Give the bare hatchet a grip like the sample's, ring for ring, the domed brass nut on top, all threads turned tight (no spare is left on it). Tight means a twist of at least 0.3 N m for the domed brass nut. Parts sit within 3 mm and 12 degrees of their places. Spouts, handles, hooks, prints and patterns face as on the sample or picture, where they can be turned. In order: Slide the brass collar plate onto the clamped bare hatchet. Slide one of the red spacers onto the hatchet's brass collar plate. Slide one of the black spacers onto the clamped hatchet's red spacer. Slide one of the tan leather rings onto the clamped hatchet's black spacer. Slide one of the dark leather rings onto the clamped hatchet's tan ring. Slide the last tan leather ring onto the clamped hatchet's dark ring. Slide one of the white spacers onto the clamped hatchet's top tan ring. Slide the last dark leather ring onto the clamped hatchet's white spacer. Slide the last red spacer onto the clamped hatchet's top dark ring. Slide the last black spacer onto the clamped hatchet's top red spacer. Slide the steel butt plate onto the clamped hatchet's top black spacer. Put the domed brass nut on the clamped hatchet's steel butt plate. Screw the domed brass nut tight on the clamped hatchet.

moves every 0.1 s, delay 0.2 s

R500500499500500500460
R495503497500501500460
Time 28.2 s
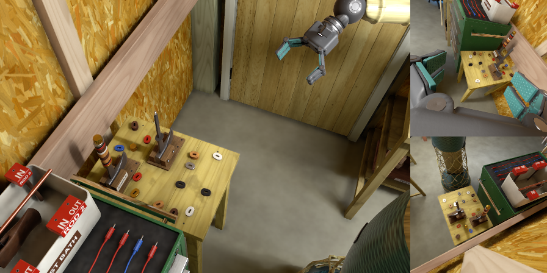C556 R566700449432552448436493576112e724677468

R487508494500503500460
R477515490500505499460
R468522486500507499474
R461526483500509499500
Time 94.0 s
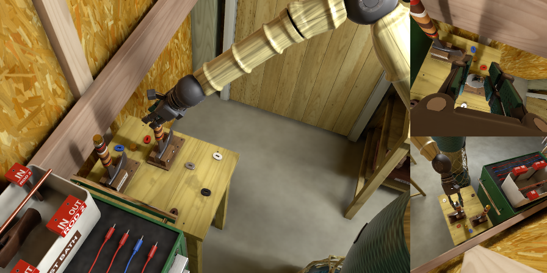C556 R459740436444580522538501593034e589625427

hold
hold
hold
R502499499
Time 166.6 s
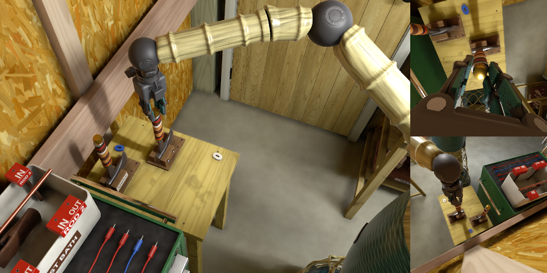C556 R462730436500600499571500570024e581660448

R499500497500513501500
R499500497500528500500
R499500498499543500500e499492494
R499500497499551500500
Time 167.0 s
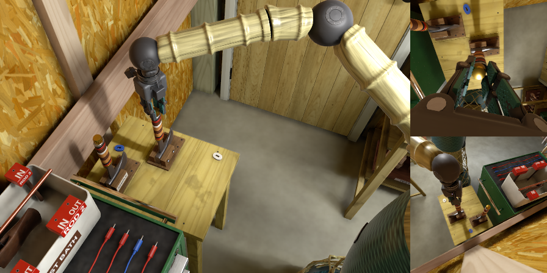C556 R462730436500600500582500557024e581658447

R499500498499553500500
R499500497499553500500e499487491
R499500497499553500500
R499500497499554500500e499487490
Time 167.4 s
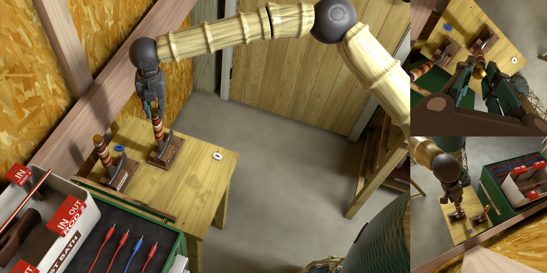C556 R462730436500600500599500483024e580653443

R499500498499555500500
R499500498499556500500
R500501498499556500500e498485486
R500501498499556500500
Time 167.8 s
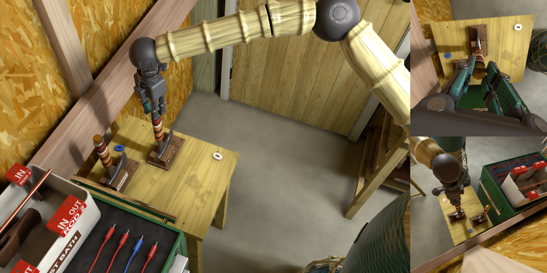C556 R462730436500600500556500417024e579646438

R500501498499556500500e497486484
R500501498499556500500
R500501498499557500500e496486482
R500501498499557500500
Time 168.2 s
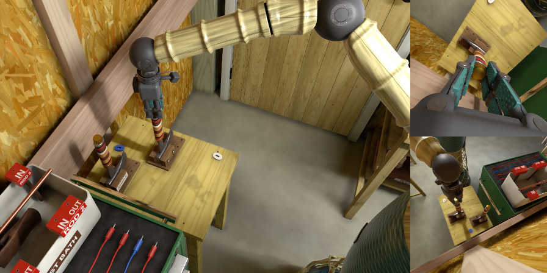C556 R462730436499600500476500403024e578640431

R500501498500556500500
R500501498500556500500e494488478
R500501498500556500500
R501501499500556500500
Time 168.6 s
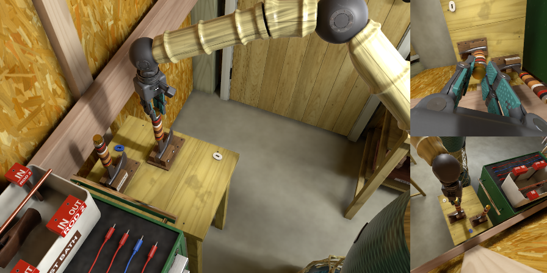C556 R462730436500600500412500453024e575634421

R501501499500556500500e493490475
R501501499500556500500
R501501499500556500500
R501501499500557500500e491494473
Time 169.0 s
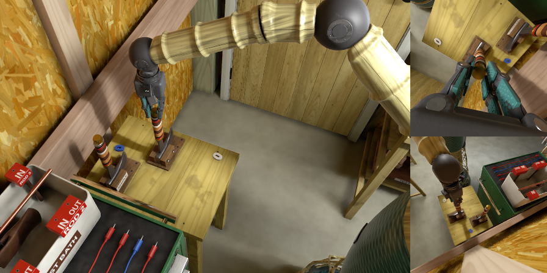C556 R462730435500600500406500533024e572630411

R501501499500557500500
R501501500500546500500
R501501500500524500500
hold
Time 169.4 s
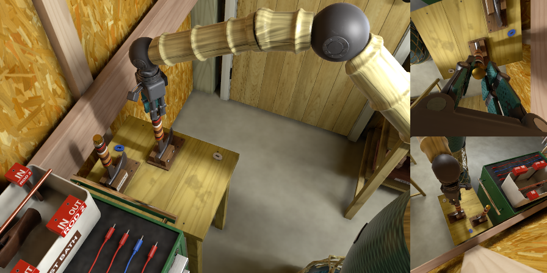C556 R462730435499600499456500590024e568628399

hold
R501501500500493500511
R501501499500483500500
R500501500500467500500e506502518
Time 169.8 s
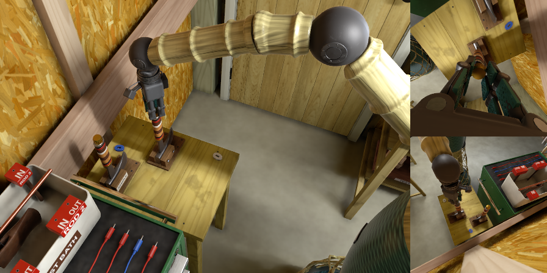C556 R462730435499600499457500590026e568628399

R498500502500453500500
R498500501500446500500e509506529
R500500500500445500500
R501499500500446501500
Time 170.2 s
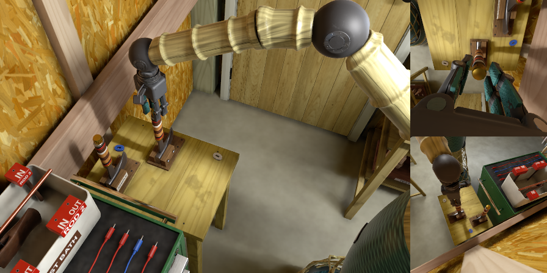C556 R462730435500600500412500547035e571629408

R500499500500446501500e510509527
R499500499500445500500
R499500500500446500500
R500500499500446500500e507513525
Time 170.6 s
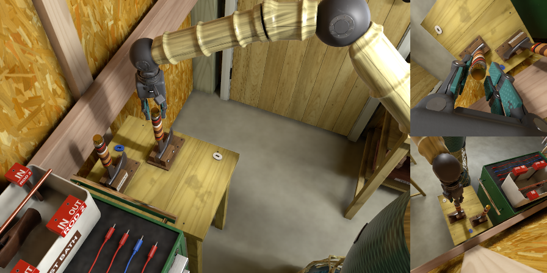C556 R462730435499600500406499466035e575633420

R500500499500445500500
R500500500500445500500
R500500500500446500500e505515520
R500500499500446500500
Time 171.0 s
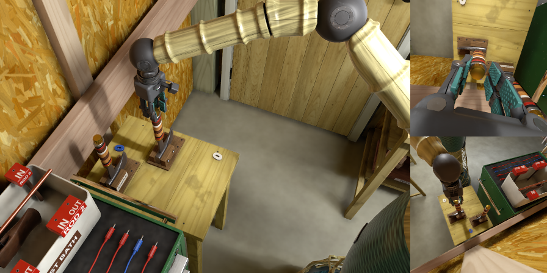C556 R462730435499600500462499408035e577639429

R500500499500445500500
R500500499500445500500e504516518
R500500499500446500500
R500500500500446500500
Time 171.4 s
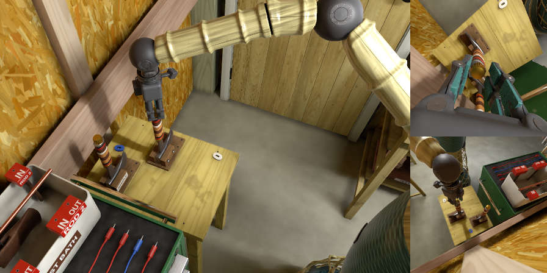C556 R462730435499600499542500409035e579646437

R500500500500446501500e503516514
R500499499500446501500
R500500500500447500500e501516511
R499500500501448500500
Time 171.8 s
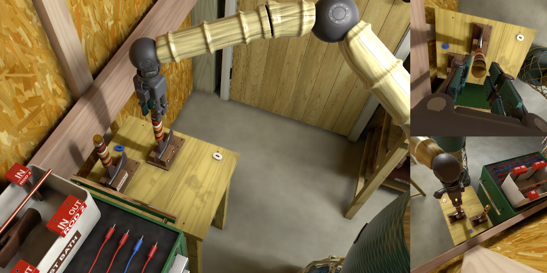C556 R462730435499600499595500469035e581652443

R499501499501448500500e500514509
R500499499500448500500
R501500500500449500477e501513508
R500500500500463500500
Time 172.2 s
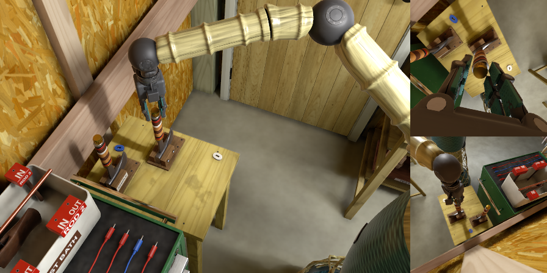C556 R462730435500600499589501546035e581658447

R500500499500483500500
R499500497500501501500
R499500498500513501500
R499500498499528500500e499495497
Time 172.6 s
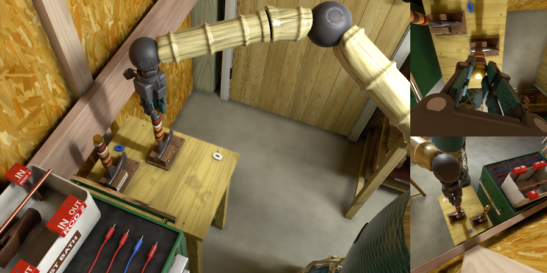C556 R462730436500600500570500571024e581660448

R499500498499543500500
R499500498499551500500e499489493
R499500498499553500500
R499500498499554500500e499487491
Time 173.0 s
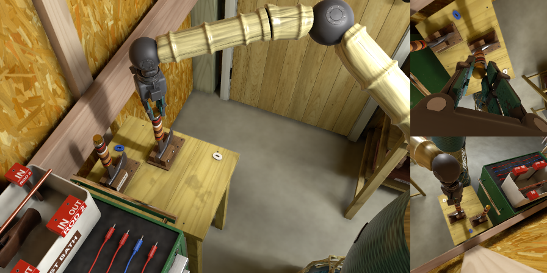C556 R462730436500600499597500523024e581656446

R499500498500554500500
R499500498500554500500e499486489
R499500498500555500500
R500501498499555500500
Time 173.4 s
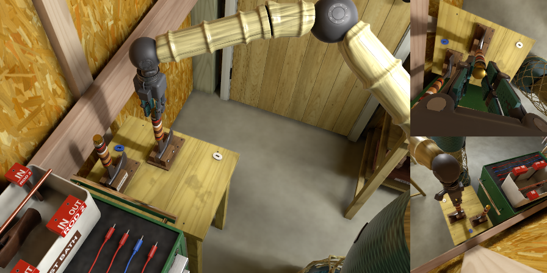C556 R462730436500600499584500446024e580651442

R500501498499556500500e498485486
R500501498500556500500
R500501498500556500500e496485483
R500501498499556500500
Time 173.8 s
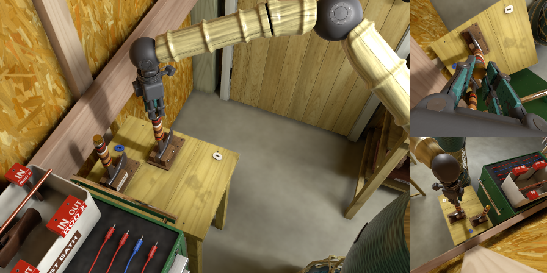C556 R462730436499600500518500402024e579644435

R500501498499556500500
R500501498499556500500e494486480
R500501498499557500500
R500501498499557500500e494488478
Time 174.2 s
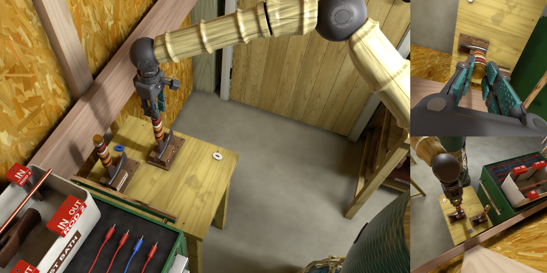C556 R462730436499600500439500420024e577637427

R500501498499556500500
R501501498499556500500e493489477
R501501498500556500500
R501501499500556500500e492491475
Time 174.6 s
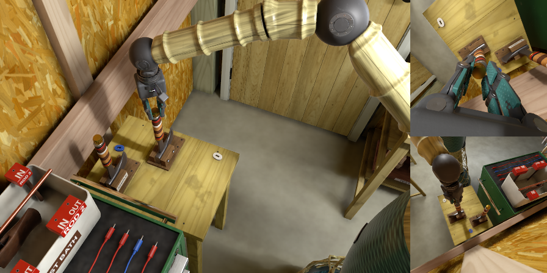C556 R462730436500600500400500492024e574632417

R501501499500557500500
R501501499500556500500
R501501499500556500500e490495472
R501501499500546500500
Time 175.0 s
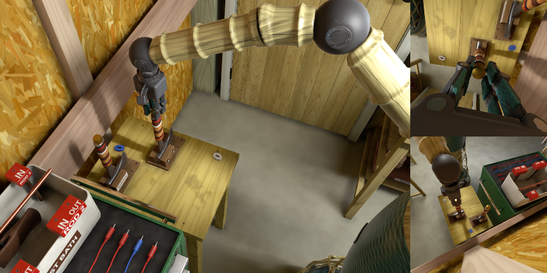C556 R462730435499600499427500568024e570629405

R501501500500525500500
hold
R501500500500505499500
hold
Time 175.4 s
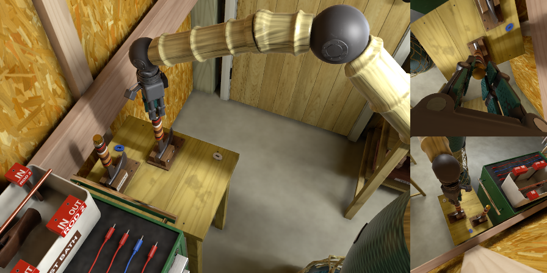C556 R462730435499600500458500591023e568628400

R501500500500504500500
hold
hold
R501500500500503500518
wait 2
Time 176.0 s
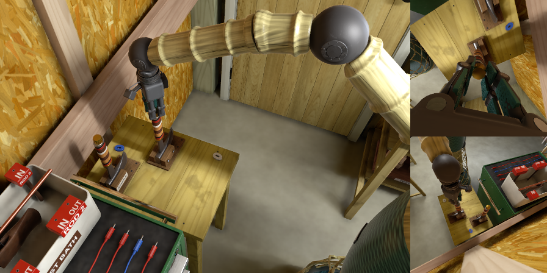C556 R462730435500600500459500591023e568628400

hold
R501496499
R502488499
R507478498500501500529
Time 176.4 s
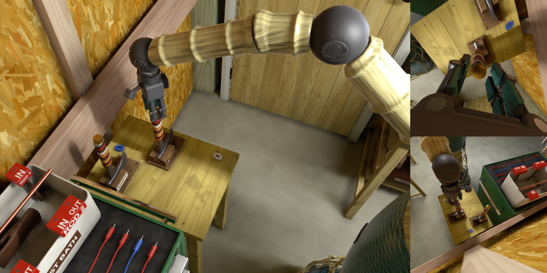C556 R462730435500600500461500592041e568627399

R516469494
R524464491e526471494
R528464489e529469493
R526471491
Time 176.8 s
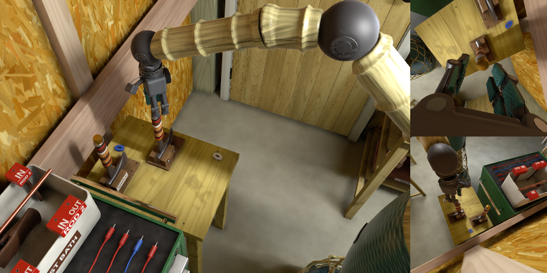C556 R467719433499600500461500592066e575618396

R519480493
R511488496
hold
R501499500
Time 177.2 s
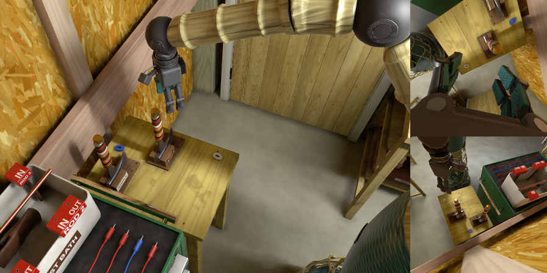C556 R477708429499600500461500592070e584609393

hold
R500500499
hold
hold
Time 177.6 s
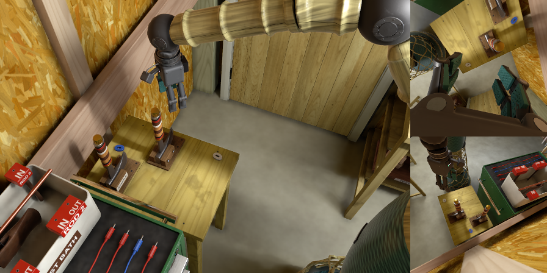C556 R477707429500600500461500592070e584609393

hold
hold
hold
hold
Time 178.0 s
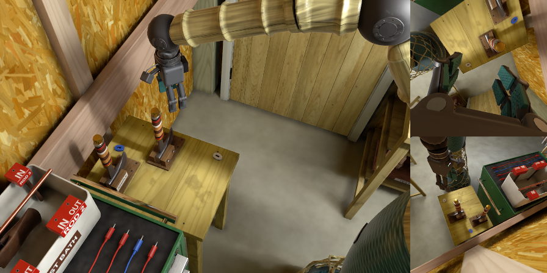C556 R477707429500600500461500592070e584609393

hold
hold
hold
hold
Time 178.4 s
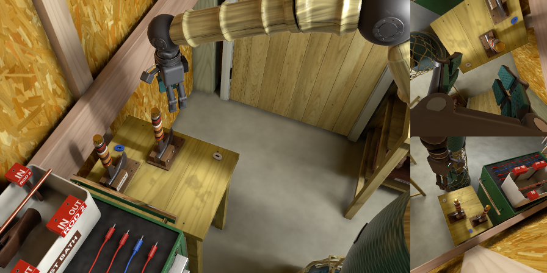C556 R477707429500600500461500592070e584609393

done
